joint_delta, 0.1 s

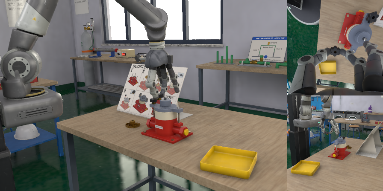R joints 22 20 4 111 -17 57 -54, 527 -158 221, 0 0 -100, 93 37 0, 25, tips 0 -25 175, 30 94 176, 0 23 178, -30 97 176. Torso joints 789. Base. Camera -169 -1080 484, 54 81 -23, 82 -57 -5

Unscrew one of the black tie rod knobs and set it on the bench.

R472493451559541443727485t500508498i500500500m500490497r500498500
